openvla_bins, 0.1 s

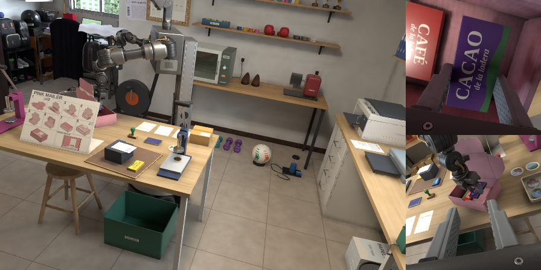R -708 -623 2408, -15 70 -70, -98 -1 19, 34. L -741 -197 2177, -25 92 30, -67 -39 63, 49. Base. Camera 914, 13 -90 -42

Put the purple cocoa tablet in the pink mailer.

128 128 128 128 128 128 79 127 141 134 128 128 128 100 128 128 128
